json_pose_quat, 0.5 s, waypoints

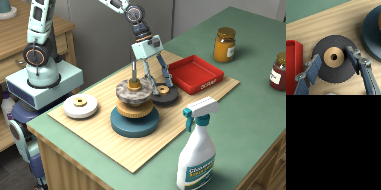R 561 160 69, 50 -5 -86, -9 -100 0, 65. Base. Camera 1220 -732 842, -52 62 -59, 76 65 0
{"arm": {"position": [0.561, 0.160, 0.069], "rotation": [0.014, 0.964, -0.044, 0.261], "gripper": 0.065}, "base": [0.000, 0.000, 0.000]}

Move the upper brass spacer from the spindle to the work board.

{"arm": {"position": [0.562, 0.150, 0.153], "rotation": [0.023, 0.962, -0.077, 0.260]}}
